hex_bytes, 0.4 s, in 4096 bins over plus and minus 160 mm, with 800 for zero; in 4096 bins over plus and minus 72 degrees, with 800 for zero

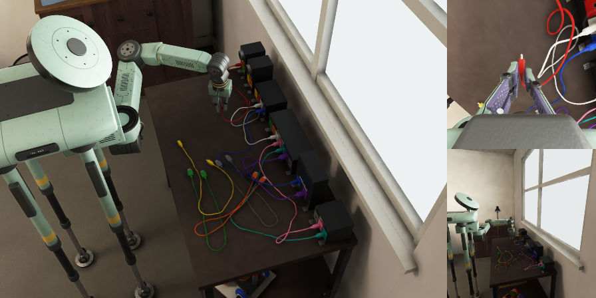R -45 1388 1375, 3 99 12, 97 0 -24, 11. Base. Camera 1483, -2 77 64, 100 3 0

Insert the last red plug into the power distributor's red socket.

9B891885378F7FFB9FFF9800800800
